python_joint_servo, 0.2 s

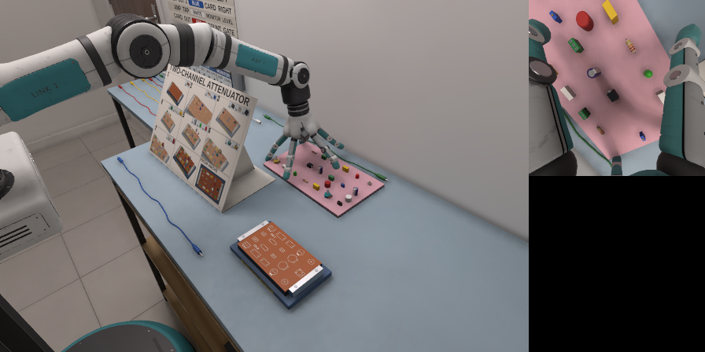R joints 3 74 45 -14 61 -85, 782 -88 817, -1 -22 -98, 2 98 -22, 158, tips 0 -117 127, 109 -35 133, 69 96 128, -70 96 129, -109 -35 133. Torso joints 701. Base. Camera 202 -672 1403, 46 64 -61, 78 -63 -7
arm.servo_j([0.047, 1.291, 0.789, -0.251, 1.068, -1.480])
arm.gripper.move(0.158)
arm.move_thumb(0.000, -0.117, 0.127)
arm.move_index(0.109, -0.035, 0.133)
arm.move_middle(0.069, 0.096, 0.128)
arm.move_ring(-0.070, 0.096, 0.129)
arm.move_little(-0.109, -0.035, 0.133)
torso.move(0.701)
base.move(0.000, 0.000, 0.000)

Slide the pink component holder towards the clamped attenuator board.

arm.servo_j([0.079, 1.292, 0.787, -0.256, 1.062, -1.509])
arm.move_thumb(0.000, -0.118, 0.126)
arm.move_index(0.112, -0.037, 0.128)
arm.move_middle(0.070, 0.095, 0.128)
arm.move_ring(-0.070, 0.095, 0.129)
arm.move_little(-0.112, -0.037, 0.128)
